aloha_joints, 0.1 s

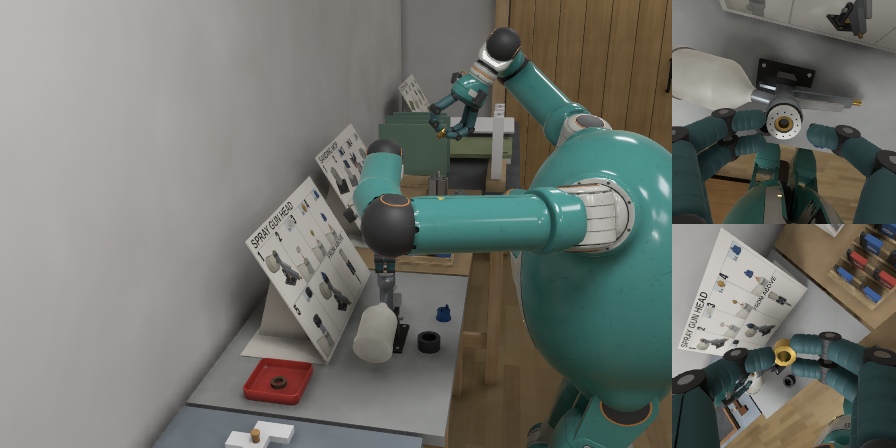R joints 111 77 -43 135 104 -96 -136, 343 -145 383, 54 16 -82, -55 -67 -49, 12, tips 0 -16 130, 12 13 131, -12 13 131. L joints 92 60 -65 117 -82 94 2, 395 140 171, 1 0 -100, 25 -97 0, 33, tips 0 28 129, 12 -23 130, -12 -23 130. Torso joints 476. Base. Camera 51 1270 739, 34 -86 -37, -94 -35 -5
[1.606, 1.053, -1.134, 2.044, -1.440, 1.633, 0.034, 0.26, 0.000, 0.028, 0.129, 0.012, -0.023, 0.130, -0.012, -0.023, 0.130, 1.929, 1.340, -0.751, 2.365, 1.822, -1.669, -2.381, 0.10, 0.000, -0.016, 0.130, 0.012, 0.013, 0.131, -0.012, 0.013, 0.131, 0.476, 0.000, 0.000, 0.000]

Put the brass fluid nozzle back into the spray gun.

[1.669, 1.082, -1.092, 2.064, -1.397, 1.681, 0.051, 0.33, 0.000, 0.031, 0.130, 0.012, -0.028, 0.130, -0.012, -0.028, 0.130, 1.941, 1.261, -0.790, 2.353, 1.786, -1.678, -2.338, 0.00, 0.000, -0.010, 0.128, 0.012, 0.006, 0.127, -0.012, 0.009, 0.128, 0.476, 0.000, 0.000, 0.000]
